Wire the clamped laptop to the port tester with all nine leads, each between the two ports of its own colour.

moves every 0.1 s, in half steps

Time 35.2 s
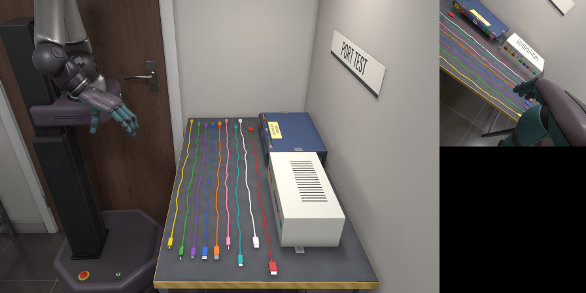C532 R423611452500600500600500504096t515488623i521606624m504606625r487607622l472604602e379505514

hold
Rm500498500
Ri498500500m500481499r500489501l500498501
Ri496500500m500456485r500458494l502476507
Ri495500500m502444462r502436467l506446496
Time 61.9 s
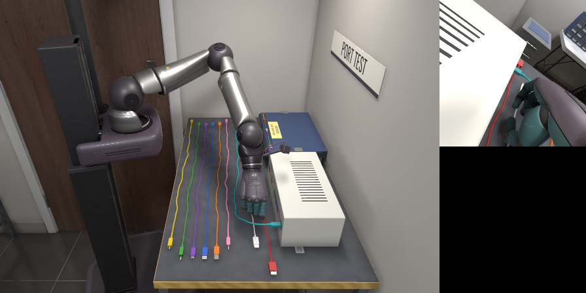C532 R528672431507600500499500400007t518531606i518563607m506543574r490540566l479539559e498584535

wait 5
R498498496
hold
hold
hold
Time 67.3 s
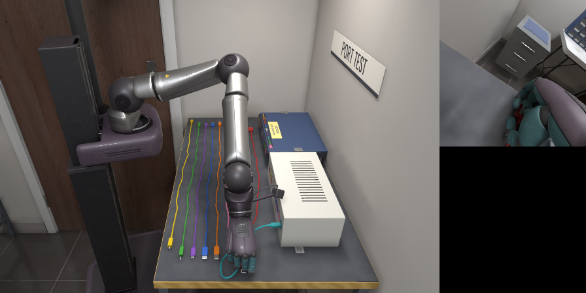C532 R517681391507600500499500400007t518531606i518563608m506543574r490541566l479539559e509582493

R498464500500502500500
R498454500500512500500t499501500
R496460504500526500500
R496474504500542502500
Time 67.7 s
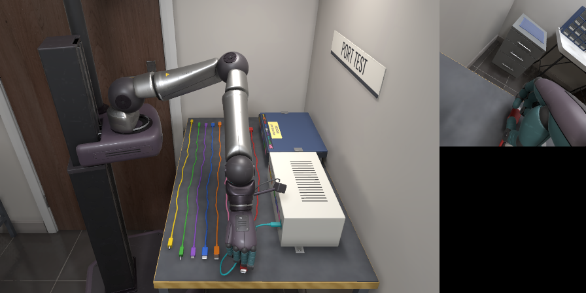C532 R517675391507600500495500400006t517531606i518563608m506543574r490541566l479539559e509583497

R494488506500556502500t501500500
R492494505500562504500
R492496505500566504500e505592516
R492496505500566502500e504572496
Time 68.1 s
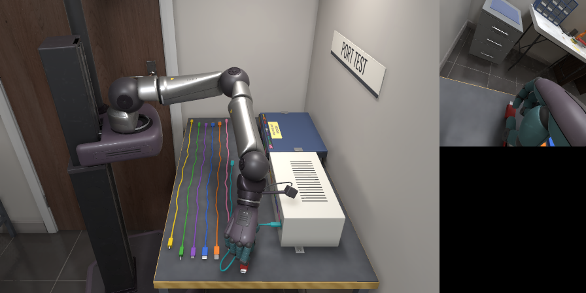C532 R516673392504600498459500409006t518532606i518563608m506543574r490541566l479539559e510598503

R492498505500566502500r500499500e502560480
R492498505502566502500
R492498505502566502500
R492500505502566502500
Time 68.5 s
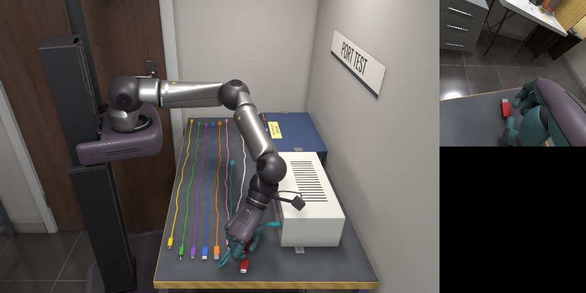C532 R515673392502600498427500432006t518532606i518563608m506543574r490540566l479539559e511606499

R492498505502566502500m499501500
R494496502504564502500e499510438
R494498502504564502500
R494498504504558500500
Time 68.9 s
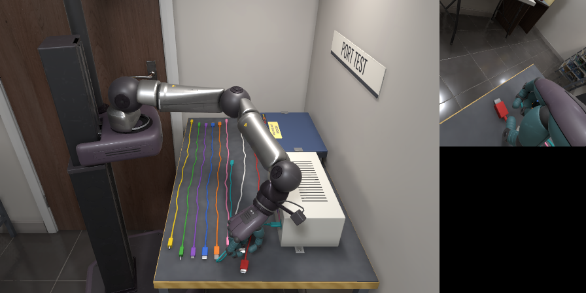C532 R514672393500600498408500461007t518532606i518563608m506544574r490540566l479539559e511608489

R494498504502550500500
R494498502502538500500
R496498502502526500500m500500501r499500500
R498498502502516500500
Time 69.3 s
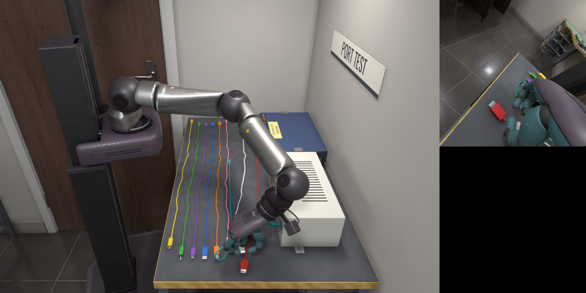C532 R513672393500600500400500490007t518532606i518563608m506544574r490540566l479539559e510607481

R498498502
Rr500501500
hold
Rm501500500
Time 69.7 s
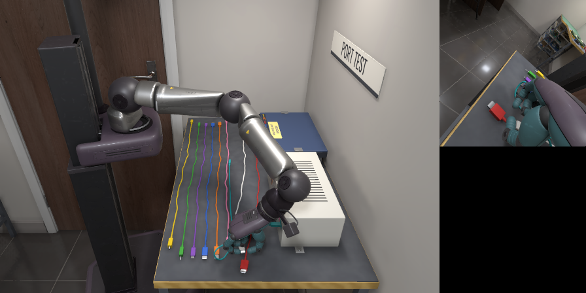C532 R513672393500600500400500494007t518532606i518563608m506544575r490540566l479539560e510607480

hold
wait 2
R498498502
hold
hold
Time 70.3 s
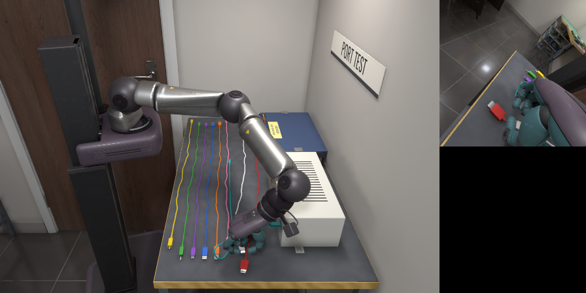C532 R513672394500600500400500494007t518532606i518563608m507544575r490541566l479539560e510607480

Rm499500500
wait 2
R498504502500506500500m500500499
R500510504500514500500
R502518504500524500500
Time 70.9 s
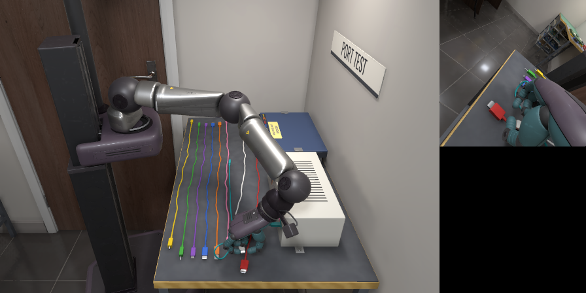C532 R514673394500600500400500496007t518532606i518563608m506544574r490541566l479539560e510607479

R504522504500532500500
R504526504500532500500
R504528504500528500500
R502528504500520498500m500500501e492520479
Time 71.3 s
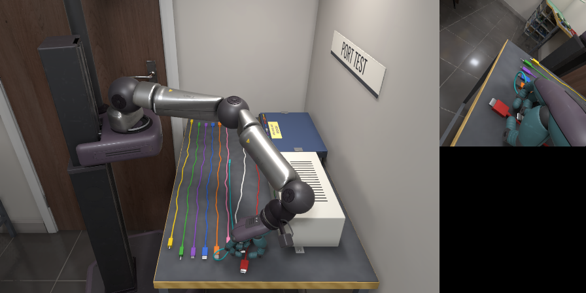C532 R515678394499600500401499515006t518532606i518563608m506544574r490541566l479539560e508609472

R500526502e495518486
R498516502
hold
Ri500500501
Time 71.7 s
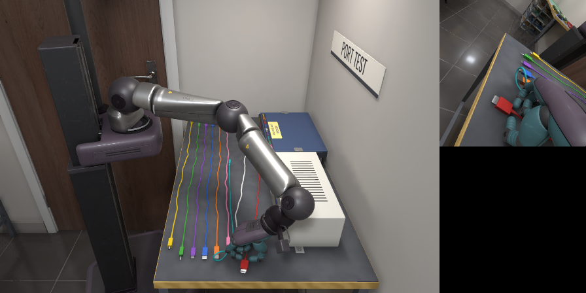C532 R515681395500600500402500520007t518531606i518563607m506544575r490541566l479539560e508611471

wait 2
R498500500
R498498500t499505500i500496501
hold
Rt500504500i501495500
Ri501495500
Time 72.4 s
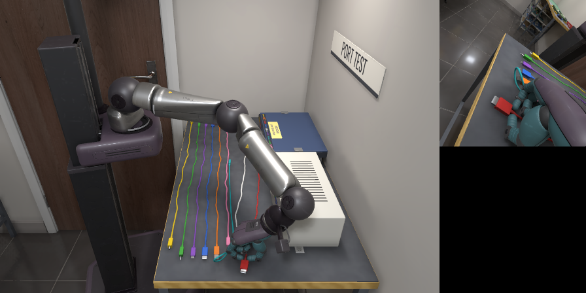C532 R515680394500600500402500520000t517536606i518559608m506544575r490541566l479539560e508611471

Ri501495500
Rt500501500i500495500
Rt500497500i500495500
Ri500495500
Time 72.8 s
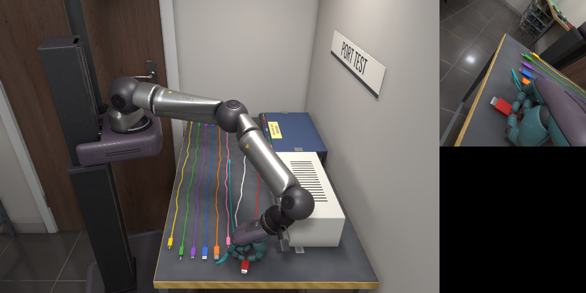C532 R515680394500600500402500520000t517535606i519554608m506544575r490541566l479539560e508611471

Rt500502499i500498499m500500499
Rt501508496i501495496m500500497r500500497l500500498
Rt501512494i502492494l501500497
Rt501511494i502491494m500500497
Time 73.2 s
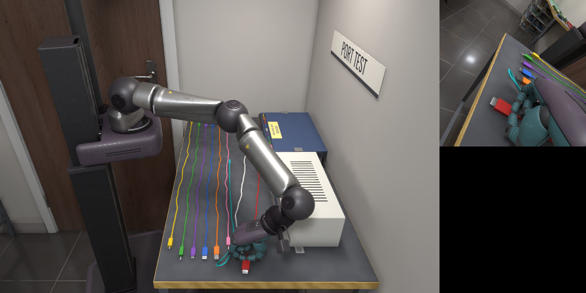C532 R515681395500600500402500520000t518538605i520553607m506544572r490541564l479539557e508611471

R498496502t501510495m500500497r500500497l501501497
R496482502i501491495m500500497
R496468504500498500500m500500497r500500497l500500498
R498456520500488500500m500500497r500500497l500500498
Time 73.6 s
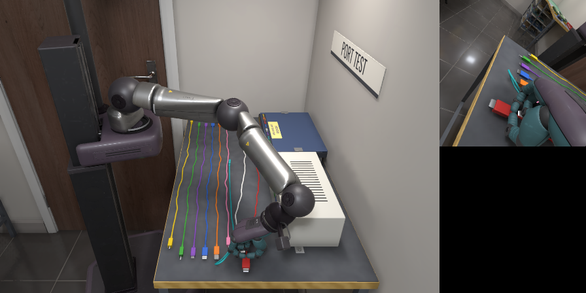C532 R515678395500600500402500519000t518538605i520552607m506544569r490540561l479540555e508610471

R499452542498478502500t501510495m500500497l500500498
R499456570498462502500m500500497r500501497l500501498e517486621
R497462592498450502500
R496464609498440504500i501490494m500501497r500501498l500501498
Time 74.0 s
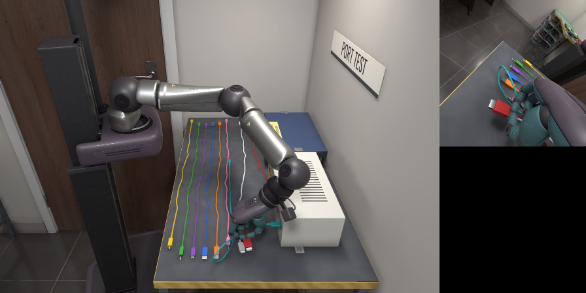C532 R515670407500600500400500495000t518538605i520552607m506544565r490541558l478541552e511606489

R495466619496434504500
R495468623496432504500e464490689
R496470625496430504500t501510495r500501499e448492683
R498476625496430502500e430494678
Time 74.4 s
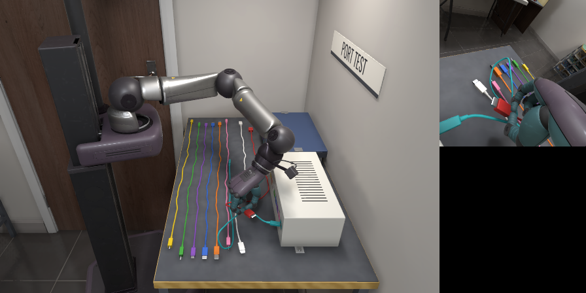C532 R515665428499600497411497455000t520538606i521552607m506545563r490542557l478541551e506604522

R498482625496430502500e417490665
R496488627496432502500e402492656
R500492626496430502500e391492643
R505500622496430500500e382496630
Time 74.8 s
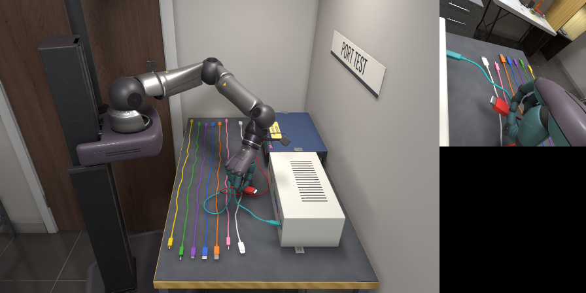C532 R515663447499600494433495426000t520538606i521552608m506545563r490542556l478541551e490602550

R505504620496432500500
R505506616496434500500
R506506610496438500500
R515508593498446500500
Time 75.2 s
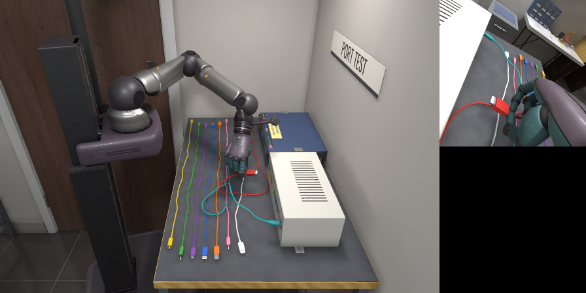C532 R517664470502600492472493404000t520538606i521552608m506545563r490542556l478541551e468600568

R526512574498456498500
R538514545500472498500e467512517
R542516523e498518502
R531512506e512514495
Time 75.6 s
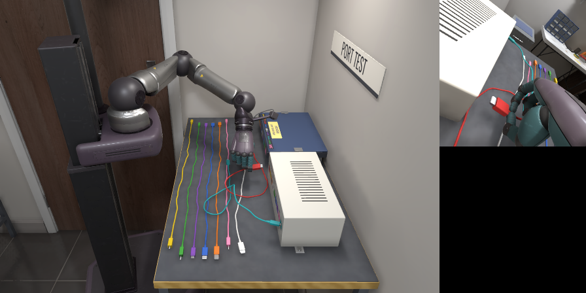C532 R523666478504600491488492401000t520538606i521552608m506545563r490542556l478541551e460601572

R514504499500498500500
R502500498
hold
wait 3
R500500496
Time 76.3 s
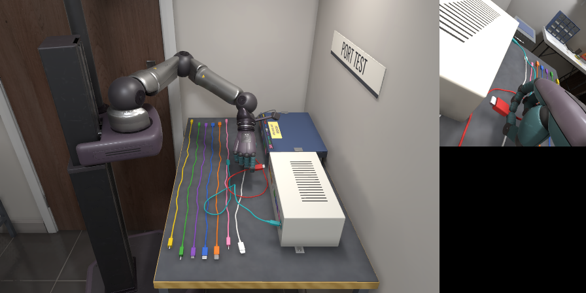C532 R524667478504600491489492401000t520538606i521552608m506545563r490542556l478541551e461602572

R500500494
hold
hold
hold
R502498498498500506500
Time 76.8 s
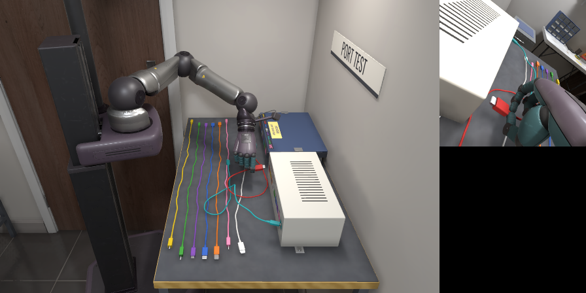C532 R524667478504600491489492401000t520538606i521552608m506545563r490542556l478541551e461602572

R504498498497498514500
R506498498494498523500
R506498498490496527500
R506498498490496527500
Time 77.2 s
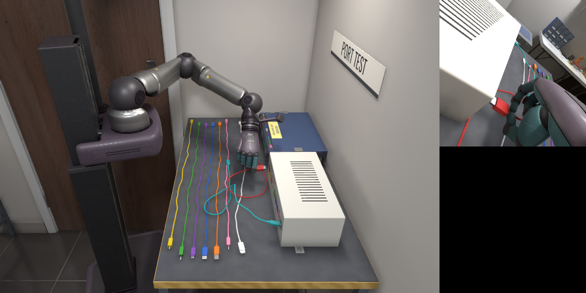C532 R525667477493599488491487401000t520538606i521552608m506545563r490542556l478541551e464603570

R506496496492496523500
R510498497
R512498497498498506500
R512500497
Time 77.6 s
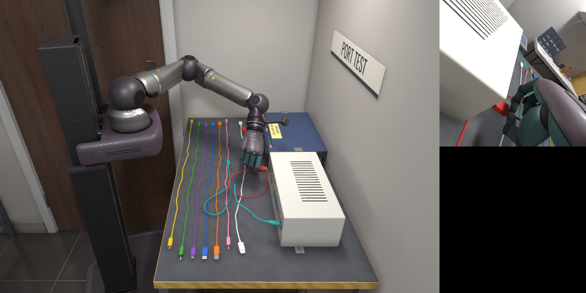C532 R526666477483597484494483402000t520538606i521552608m506545563r490542556l478541551e467605569

R512500497
R508500499
hold
R502498498
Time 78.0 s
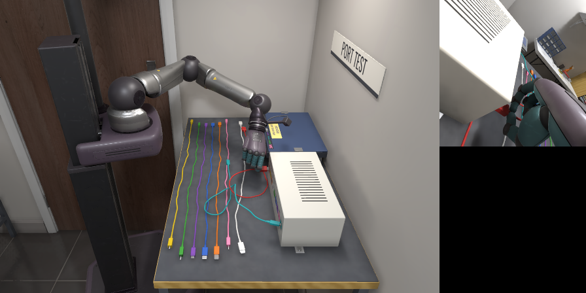C532 R528666477483597484494483402000t520538606i521552608m506545563r490542556l478541551e468605568

hold
hold
R508498499t500518489i502484489m500500501r500501500
R516498501t502525482i504478482
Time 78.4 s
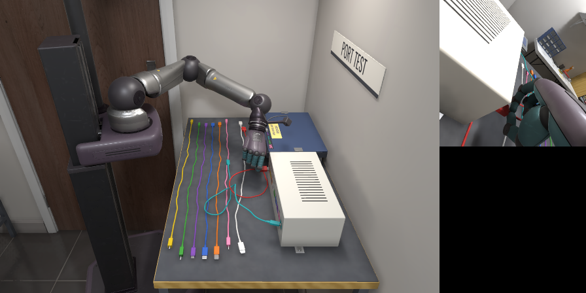C532 R528666477483597484494483402000t520538606i521552608m506545563r490542556l478541551e468605568

R522498500t502525481i504477480
R526498500t503526480m500500499
R526498500i506476479
hold
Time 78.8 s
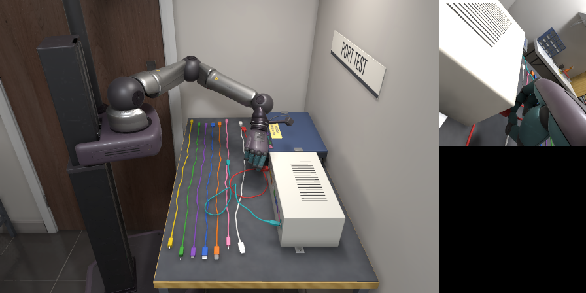C532 R530666477483597484494483402000t517540607i519553609m506545563r490543556l478541551e470605567

Ri506475478r500500499
hold
hold
R502498498
R496498498t505525480e496502502
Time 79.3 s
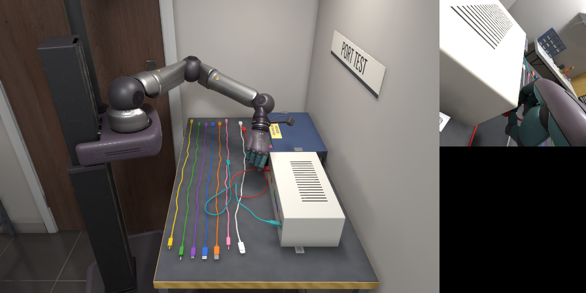C532 R530666477483597484494483402000t517540607i519553609m506545563r490543556l478541551e470605567

Rt503519486i504482485m500500502r500499502l500499501e496504502
R500500498t501505495i501497494m500499507r500498506l501499503
Rt500493501i499509499l501498507
Rt500491500i498511499m500499509l501499505
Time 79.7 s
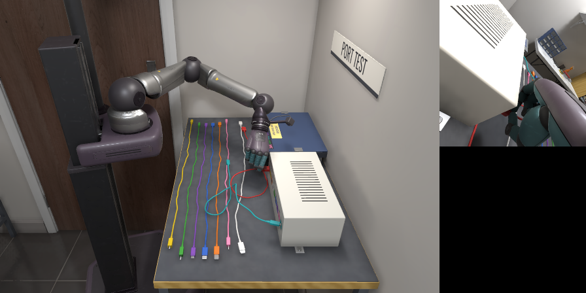C532 R530666477483597484495483402000t517539606i519555607m506544568r490541561l479540554e469606567

Rt501490501i499511501r500500502
R496496498t501492500i500504500m500499503r500500502l500500502
R488478499500498500500t501497500m500501502
R478462500502494500500t500501500i500498500r500500502l500500502
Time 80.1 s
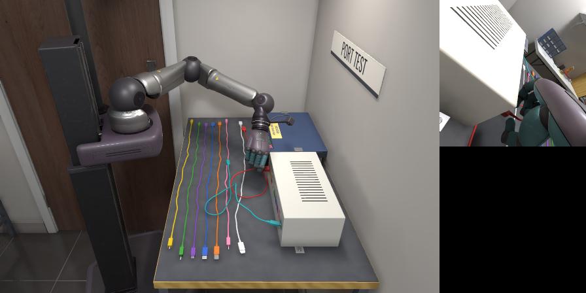C532 R530665477483597484495483402010t518528606i518564607m506543574r490541563l479539558e469605568

R470464506502480498500m500501501r500500502
R467478511504464498500
R463492519506448496500t500501500r500500502e424454534
R460500521508438495500e422436528
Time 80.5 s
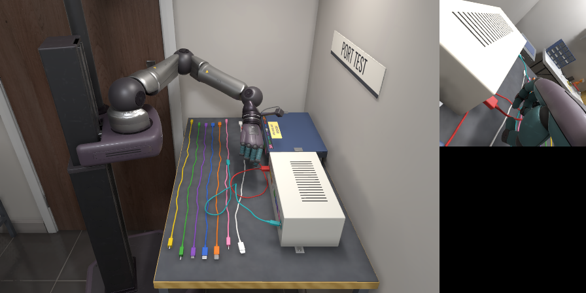C532 R525661479487598483513485402008t518530607i518563608m506544575r490541565l479539559e460598572

R458504523510434495500e425412520
R460506521510432495500
R465506519508440495500
R471504516506448498500e491356457
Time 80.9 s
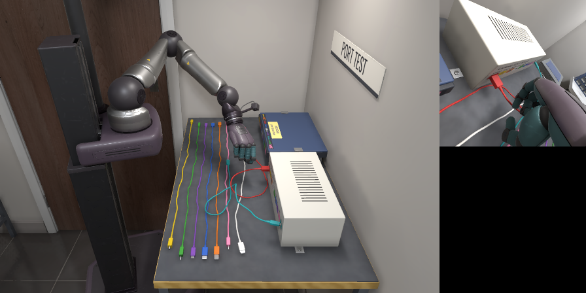C532 R519662484496599486550490414007t518531607i518563608m506544575r490541566l479539559e450579573

R475506514506454498500e516340425
R477508510504460500500e546316374
R479506508504464500500
R485504509504464500500
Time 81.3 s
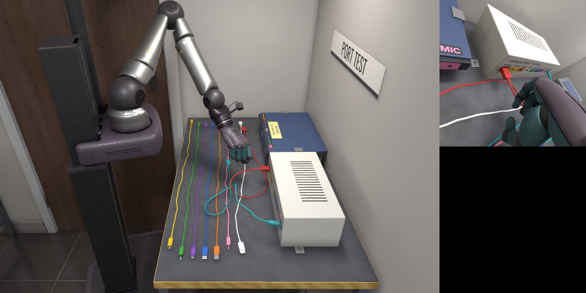C532 R515664486499599488568492427007t518531607i518563608m506544575r490541566l479539559e456549554

R489502513506464500500
R485506517506454500500
R482510523508444499500
R478514526512436501500
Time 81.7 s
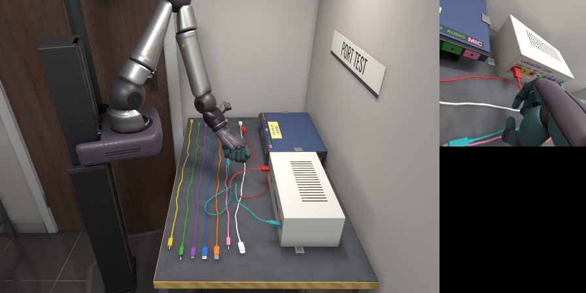C532 R512665489501600491586494449007t518531607i518563608m506544575r490541566l479539559e466533527

R478518528512432503500
R478518526512436505500
R480516524510444503500
R481514516506458504500
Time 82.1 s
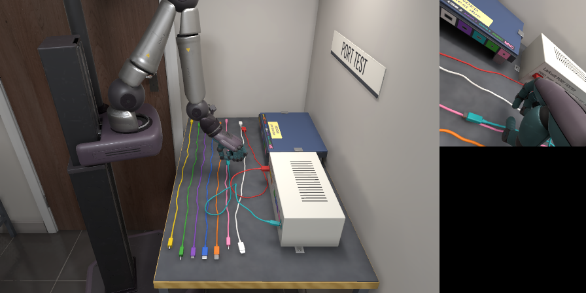C532 R509668494502600498599498485007t518531607i518563608m506544575r490541566l479539559e472531508

R485510509504470504500
R490506505502482504500
R494502500502492502500
hold
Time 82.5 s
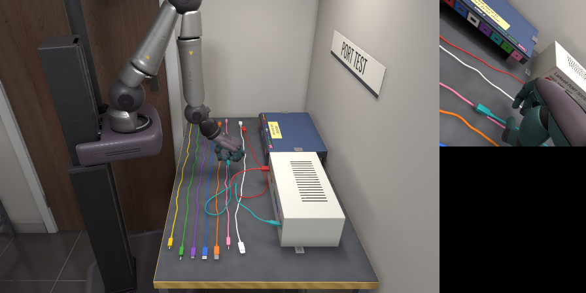C532 R507670495500600500600500499007t518531607i518563608m506544575r490541566l479539559e474531503

hold
hold
R496512506500500504500
R495526514500498506500
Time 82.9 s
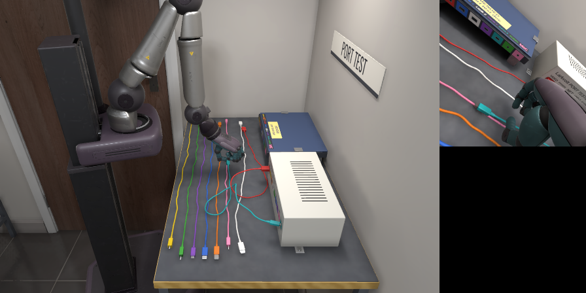C532 R507671496499600500600501499007t518531607i518563608m506544575r490541566l479539559e475531503

R492540523501498510500
R490546525499498510500
R491542519
R495534510500500504500
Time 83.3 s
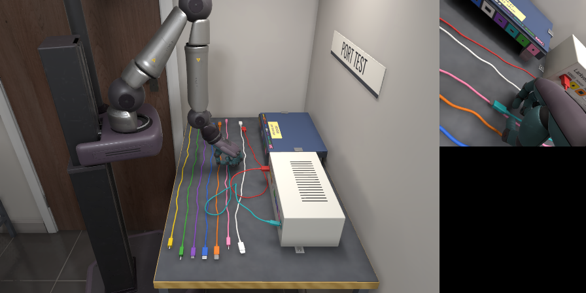C532 R505677500494600500600506500007t518531607i518563608m506544575r490541566l479539559e481537507

R496520502
R498510498
hold
Rt500505500i501495500
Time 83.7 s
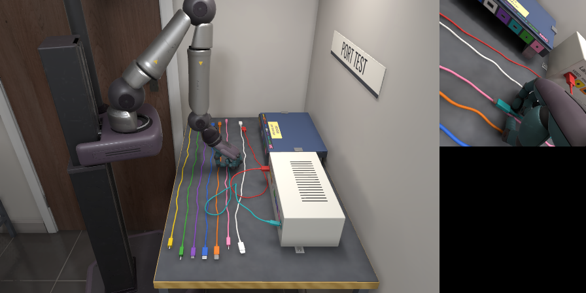C532 R505680500493600500600507500007t518531607i518562608m506544575r490541566l479539559e484540507

hold
Ri500495500
Ri500495500
Ri500495500
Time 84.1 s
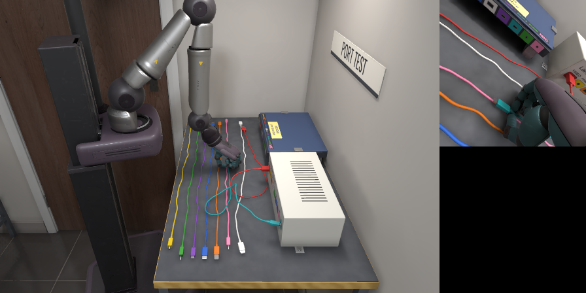C532 R505680500493600500600507500000t518536607i519556608m506544575r490541566l479539559e484540507

Rt500502500i501495500
Rt500497500i501495500
Rt500503498i501496498m500500499r500500499
Rt500508495i501493495m500500497r500500497l500500498
